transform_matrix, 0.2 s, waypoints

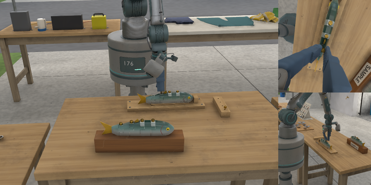R 466 183 99, 4 6 -100, 98 19 5, 10. Base. Camera 1603 261 631, -89 -14 -44, -14 99 -2
matrix: -0.197 0.980 0.039 0.466 0.979 0.195 0.055 0.183 0.047 0.049 -0.998 0.099; gripper: 0.010
base: 0.000 0.000 0.000

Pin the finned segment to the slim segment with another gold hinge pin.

matrix: -0.197 0.980 0.041 0.466 0.979 0.194 0.056 0.183 0.047 0.051 -0.998 0.090; gripper: 0.008
